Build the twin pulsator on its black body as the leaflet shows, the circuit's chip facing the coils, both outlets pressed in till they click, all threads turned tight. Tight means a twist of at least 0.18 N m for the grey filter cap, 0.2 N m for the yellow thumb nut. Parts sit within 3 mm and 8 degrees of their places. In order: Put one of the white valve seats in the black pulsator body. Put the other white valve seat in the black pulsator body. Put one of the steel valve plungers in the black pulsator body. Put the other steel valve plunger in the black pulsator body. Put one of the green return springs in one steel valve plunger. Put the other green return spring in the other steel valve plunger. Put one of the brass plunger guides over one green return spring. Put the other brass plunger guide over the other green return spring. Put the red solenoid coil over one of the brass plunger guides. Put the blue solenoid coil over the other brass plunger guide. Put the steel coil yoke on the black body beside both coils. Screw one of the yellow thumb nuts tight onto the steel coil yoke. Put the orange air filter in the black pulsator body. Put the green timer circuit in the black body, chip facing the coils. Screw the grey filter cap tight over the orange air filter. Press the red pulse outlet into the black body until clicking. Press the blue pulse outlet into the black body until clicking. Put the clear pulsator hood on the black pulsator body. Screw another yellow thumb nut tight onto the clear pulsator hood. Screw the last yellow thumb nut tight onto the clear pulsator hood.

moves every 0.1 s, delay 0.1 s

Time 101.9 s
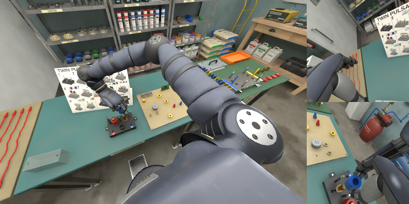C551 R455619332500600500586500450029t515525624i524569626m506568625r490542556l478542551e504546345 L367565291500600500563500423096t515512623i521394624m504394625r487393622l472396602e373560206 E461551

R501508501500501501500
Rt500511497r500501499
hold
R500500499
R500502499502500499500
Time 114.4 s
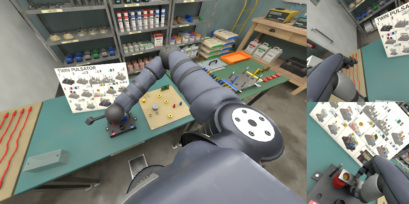C551 R448633330498600505460494592013t515527624i515565625m506545562r490543556l478541551e517553351 L367565291500600500563500423096t515512623i521394624m504394625r487393622l472396602e373560205 E461551

hold
hold
Rt501511497i501489497
Rt500504499i500496499
Rt500499500i500501500
Rt500498500i500502500
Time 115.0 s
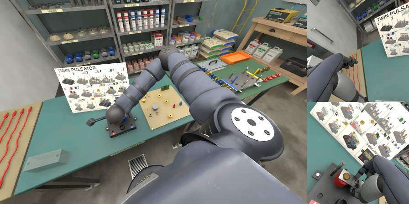C551 R448634330498600505460494592014t515527624i515566625m506545562r490543556l478541551e517554351 L367565291500600500563500423096t515512623i521394624m504394625r487393622l472396602e373560205 E461551

Rt500497500i500503500
Rt500497500i500503500
hold
Ri500502500m500499505r500499502l500498502
R501498500m500498507r500498506l500498505
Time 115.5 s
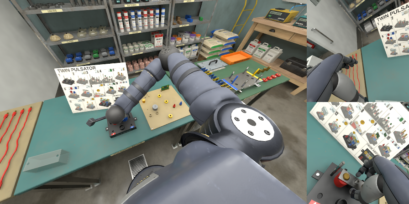C551 R448634330498600505460494592019t515523624i515570625m506545563r490543556l478541551e517554351 L367565291500600500563500423096t515512623i521394624m504394625r487393622l472396602e373560205 E461551

R501487500i500501500m500499508r500499504l501498505
R504477502500499500500m500499507r500497504
R520482510499496499500m500500505r500498504
R537495519499494499500m500500502l500500502
R547504524499494500500m500500501
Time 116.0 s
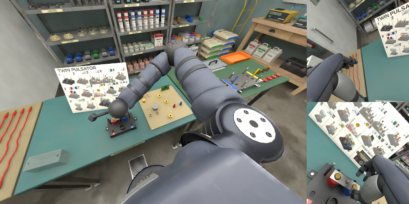C551 R457628334498600504456495590019t515523624i515571625m506543573r490539564l479539557e529548354 L367565291500600500563500423096t515512623i521394624m504394625r487393622l472396602e373560205 E461551

R549507525499494500500m500500501r500500502l500500502
R548508525499493499500r500501501l500500502
R545509526499493499500r500501501e569507491
R543509529499494500500r500501501e572512485
R542509533499494500500e567513478
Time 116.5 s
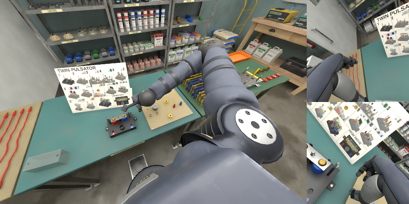C551 R481632348498600502445497584019t515523624i515571625m506543574r490540566l478539559e565551351 L367565291500600500563500423096t515512623i521394624m504394625r487393622l472396602e373560205 E461551

R540509537500493499500e559511475
R538509539500493499500
R534508541500494499500
R531508543499494500500
R530509544499493499500
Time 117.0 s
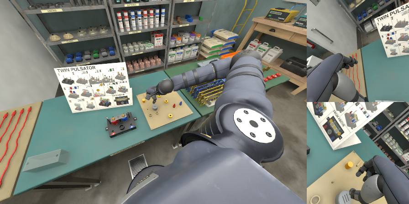C551 R500636369499600501436499577019t515523624i515571625m506543574r490540566l478539559e589553340 L367564291500600500563500423096t515512623i521394624m504394625r487393622l472396602e373559205 E461551

R530509544500493499500
R525510537500494500500
R519512528500496500500
R510508516
R503503505500499499500
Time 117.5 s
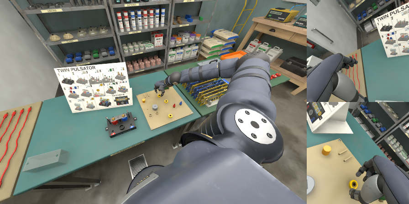C551 R512641387499600500429500571019t515523624i515571625m506543574r490540566l478539559e591553338 L367564291500600500563500423096t515512623i521394624m504394625r487393622l472396602e372559205 E461551

R500500500
hold
hold
Rt500496501i500505501m500500504
Rt500486502i500517502m499505522
Rt500474501i503526501m497527544
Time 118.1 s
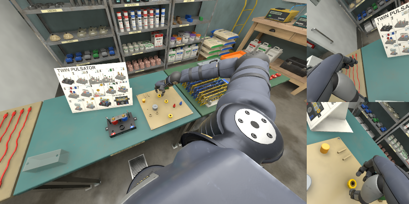C551 R512641387500600500429500570027t515518625i515578627m507543581r490540566l478539559e591553338 L367564291500600500563500423096t515512623i521394624m504394625r487393622l472396602e373559205 E461551

Rt501471498i507525498m498554544
Rt501478497i508518497m500553528
Rm503539507
Rm502517500
hold
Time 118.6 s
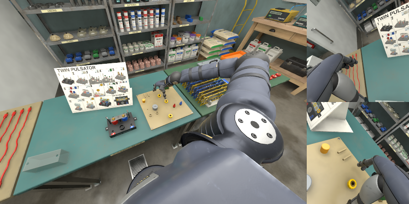C551 R512641387500600500429500570096t515488623i523604625m506604625r490540566l478539559e591553338 L367564291500600500563500423096t515512623i521394624m504394625r487393622l472396602e373559205 E461551

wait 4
Rt499512501i501493500m500493500
R501501500t499517501i501488500m500488500
Rt500515501i500488500m500488500
R501501500t500513500i500489500m500488500
R501501500t500514500i500487500m500488500
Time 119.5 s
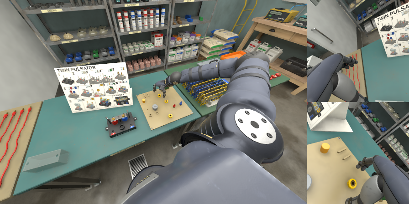C551 R512642387500600500429500570074t515504624i524592625m506594625r490540566l478539559e591553338 L367564291500600500563500423096t515512623i521394624m504394625r487393622l472396602e373559205 E461551

R501501501t500514500i500488500m500488500
R501501501t500512500i500488500m500488500
R500501500t500508500i500490500m500488500
R500501500t500502500i500495500m500490500
R500502500t500502500i500496500m501495500
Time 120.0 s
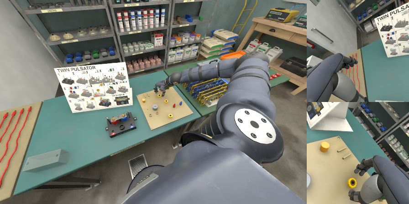C551 R512642387500600500429500570038t515521624i524573625m506575625r490540566l478539559e591553338 L367564291500600500563500423096t515512623i521394624m504394625r487393622l472396602e373559205 E461551

R501509500m501500500
R501514500t500506499i500496499m500498499r500500498l501500499
R500511500t500501500i500499500m500499500r499500500l501500500
R499504500t501506499i500497499m500495499r500500499l500500499
Rt500498501i500501501m500500501r500500501l500500501
